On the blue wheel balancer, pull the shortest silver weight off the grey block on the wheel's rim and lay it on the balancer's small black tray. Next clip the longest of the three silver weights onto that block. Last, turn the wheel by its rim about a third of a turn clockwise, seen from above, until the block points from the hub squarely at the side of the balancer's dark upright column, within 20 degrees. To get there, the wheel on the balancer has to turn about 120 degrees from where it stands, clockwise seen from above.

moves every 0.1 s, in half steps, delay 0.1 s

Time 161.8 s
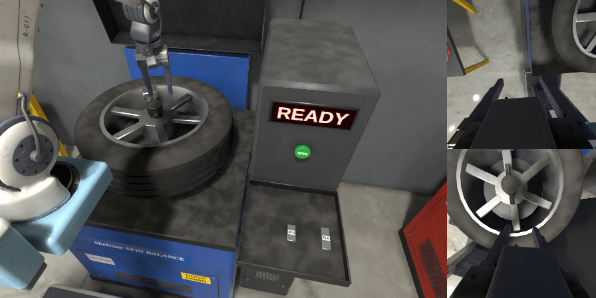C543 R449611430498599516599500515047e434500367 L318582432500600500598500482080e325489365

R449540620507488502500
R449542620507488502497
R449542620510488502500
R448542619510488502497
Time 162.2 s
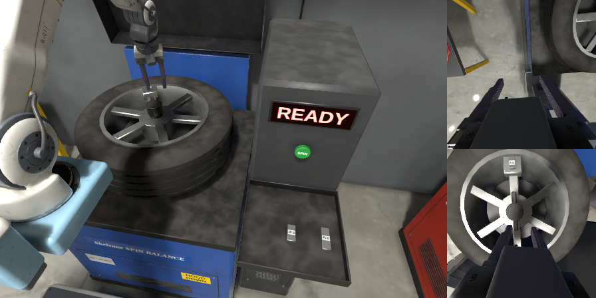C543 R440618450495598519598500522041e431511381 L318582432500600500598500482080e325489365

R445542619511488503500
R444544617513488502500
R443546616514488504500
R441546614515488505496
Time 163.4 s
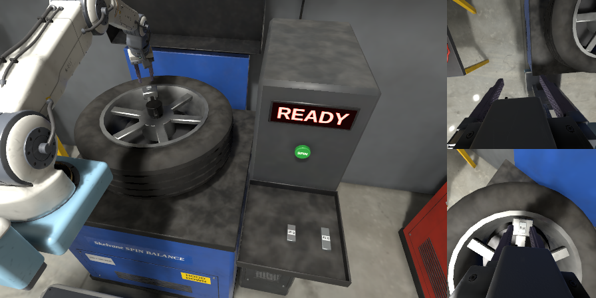C543 R421633487488594532594500535034e424544399 L318582432500600500598500482080e325489365

hold
R500502500
R503520503
R504540507
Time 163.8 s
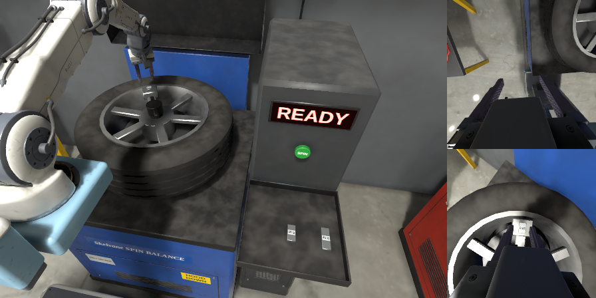C543 R422633487488594532594500535034e425544400 L318582432500600500598500482080e325489365

R504552507500502500500
R501548504
R501530501
R500514500
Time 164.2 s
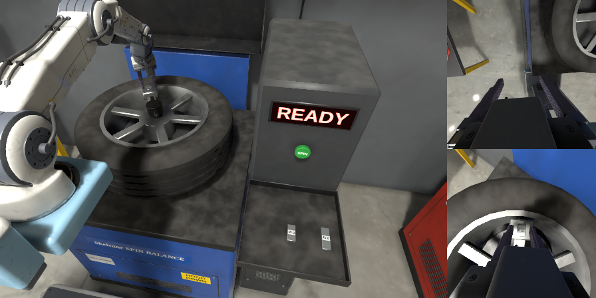C543 R422641488488594532594500534034e425551401 L318582432500600500598500482080e325489365

hold
R500500500500500500466
hold
hold
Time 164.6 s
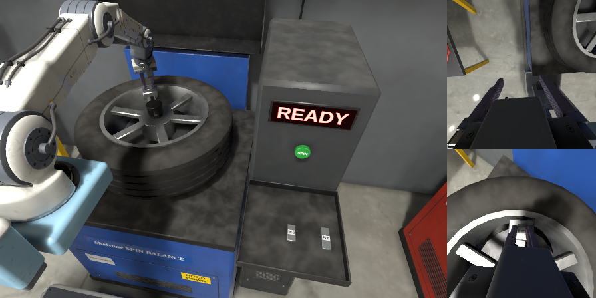C543 R422642488488594532594500534019e425551401 L318582432500600500598500482080e325489365

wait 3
R500486500
R501470499
R508442491
R518424476499500499500
R543434449496502498500
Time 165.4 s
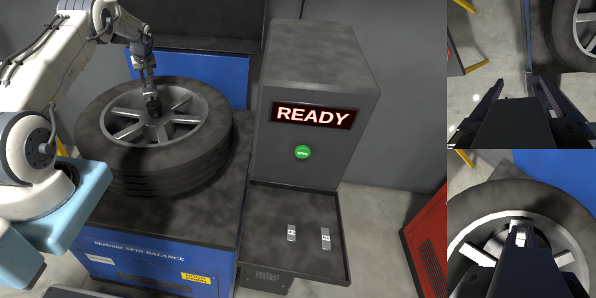C543 R423636487488594532594500534019e425544399 L318582432500600500598500482080e325489365

R564450421496504498500
R581470401494504500500
R584480393496504498500
R580488388496506498500
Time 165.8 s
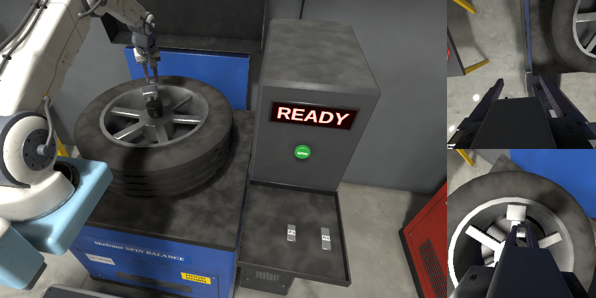C543 R433628474489595531595500532019e431527392 L318582432500600500598500482080e325489365

R577494385
R575498382497506500500
R572500382497506500500
R568502381497508500500
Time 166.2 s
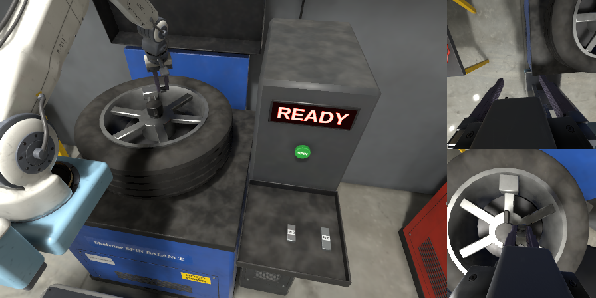C543 R447627455491595530596500529019e438515382 L318582432500600500598500482080e325489365

R563502379497508500500
R561504376497510500500
R558504373497510500500
R555506373497510500500
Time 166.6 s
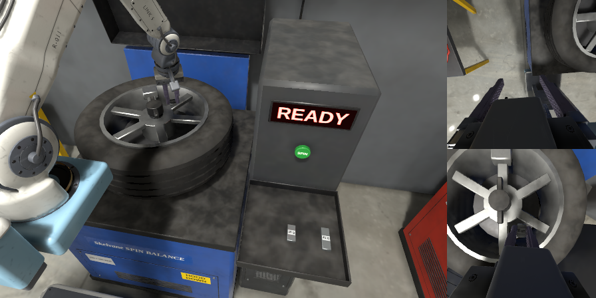C543 R458627434492595530597500524019e444508373 L318582432500600500598500482080e325489365

R552504373496510498500
R551506371496512498500
R550506370496512498500
R550506370496512498500
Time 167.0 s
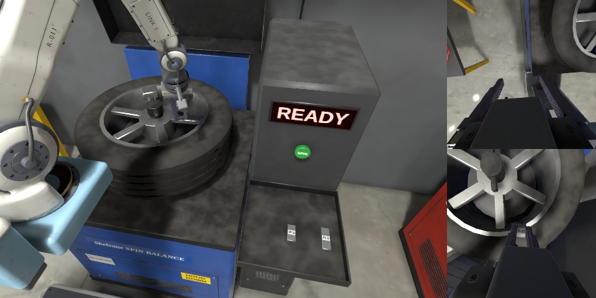C543 R467628413495596529598500518019e450503363 L318582432500600500598500482080e325489365

R551506371496512498500
R552506373496514498500
R555508373497516500500
R559508377497516500500
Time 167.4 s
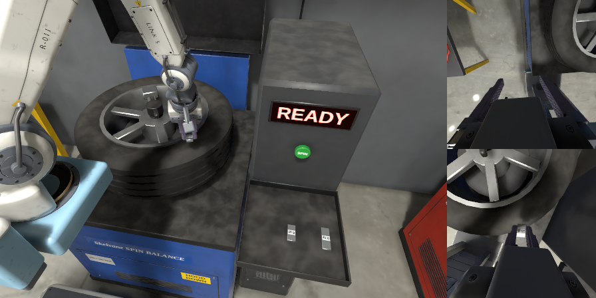C543 R476628391497596527600500510019e456500352 L318582432500600500598500482080e325489365

R563508379500516500500
R572510385500516500500
R577512388501516499500
R587514396504516499500
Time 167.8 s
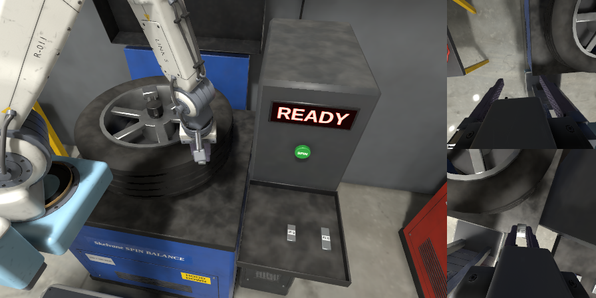C543 R487630370500596528600500500019e465500340 L318582432500600500598500482080e325489365

R593516403504516499500
R603518411506516500500
R608520420504516499500
R613522426506514497500
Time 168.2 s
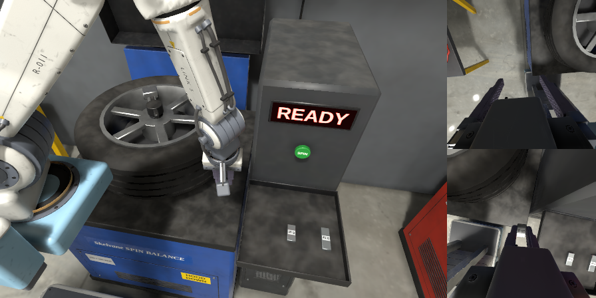C543 R503633354502595531600501491019e474505328 L318582432500600500598500482080e325489365

R611526433506512497500
R597538443504510499500
R576550456501508499500
R545560476
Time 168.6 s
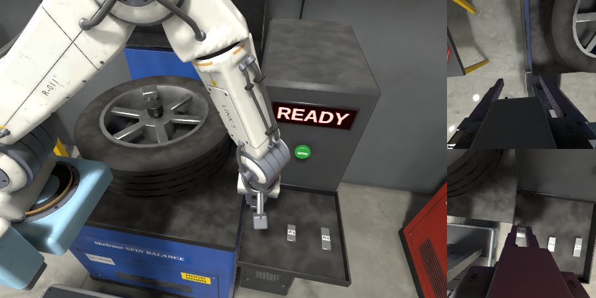C543 R521638343505594533599501484019e484515320 L318582432500600500598500482080e325489365

R522560488
R506550497500502500500
R501536499
R500520500
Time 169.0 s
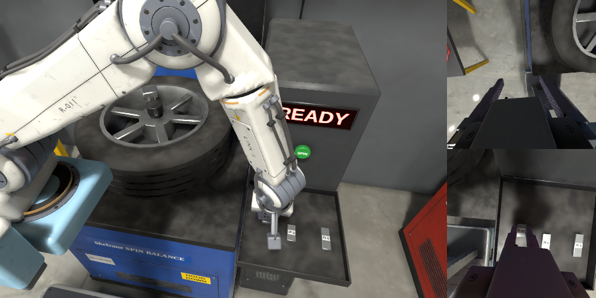C543 R525648340506594533598500482019e489522319 L318582432500600500598500482080e325489365

hold
hold
hold
R500506500500500500516
hold
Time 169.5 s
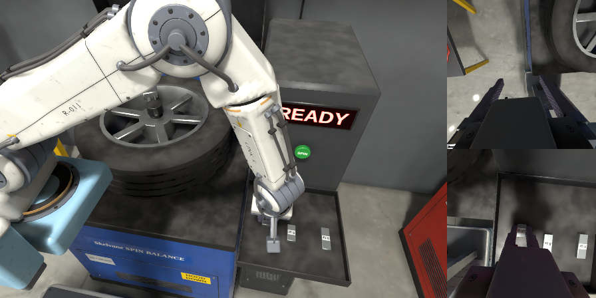C543 R525649340506594533598500482024e489523319 L318582432500600500598500482080e325489365

hold
hold
R504492502
R506468500
